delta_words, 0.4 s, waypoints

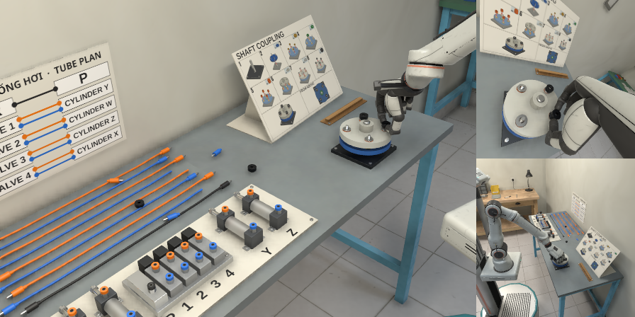R 401 801 1320, 0 100 0, -11 0 99, 12, tips 24 42 155, 26 87 155, 9 63 99, -14 59 88, -31 57 79. Base. Camera 880, -2 56 83, 100 4 0

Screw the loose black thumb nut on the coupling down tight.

R right 0 tipaway 0 close 1t485502500i514498500m500500499r500500499l500500500 B500500500
